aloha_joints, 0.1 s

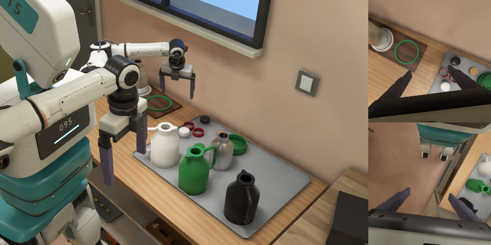R joints 136 17 -99 90 -47 96 -108, 371 -33 435, 0 0 -100, 0 100 0, 128. L joints 104 128 -97 96 -113 91 73, 107 734 162, -7 25 -97, 97 26 -1, 121. Torso joints 391. Base. Camera 826 -650 1107, -36 73 -58, 88 47 5
[1.819, 2.232, -1.699, 1.681, -1.966, 1.588, 1.274, 0.94, 2.366, 0.291, -1.721, 1.563, -0.814, 1.673, -1.888, 1.00, 0.391, 0.000, 0.000, 0.000]

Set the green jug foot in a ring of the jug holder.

[1.848, 2.113, -1.776, 1.665, -1.952, 1.573, 1.393, 0.94, 2.367, 0.291, -1.720, 1.560, -0.813, 1.676, -1.889, 1.00, 0.390, 0.000, 0.000, 0.000]
